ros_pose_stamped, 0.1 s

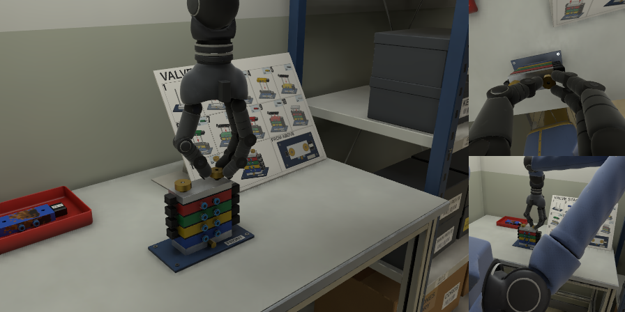R 632 -175 142, 0 1 -100, -42 -91 -1, 14, tips 0 -19 175, 15 17 177, -15 18 177. Base. Camera 152 331 427, 61 -71 -36, -76 -65 0
pose: {position: {x: 0.6319, y: -0.1746, z: 0.1423}, orientation: {x: -0.977, y: 0.214, z: -0.001, w: 0.004}}
gripper: {position: 0.0140}
thumb: {thumb_x: 0.0000, thumb_y: -0.0186, thumb_z: 0.1755}
index: {index_x: 0.0152, index_y: 0.0173, index_z: 0.1772}
middle: {middle_x: -0.0152, middle_y: 0.0185, middle_z: 0.1775}
base: {forward: 0.0000, left: 0.0000, turn_left: 0.000}

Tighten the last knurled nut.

pose: {position: {x: 0.6319, y: -0.1748, z: 0.1421}, orientation: {x: -0.914, y: 0.405, z: -0.001, w: 0.003}}
gripper: {position: 0.0000}
thumb: {thumb_x: 0.0000, thumb_y: -0.0041, thumb_z: 0.1692}
index: {index_x: 0.0152, index_y: 0.0058, index_z: 0.1724}
middle: {middle_x: -0.0152, middle_y: 0.0063, middle_z: 0.1727}
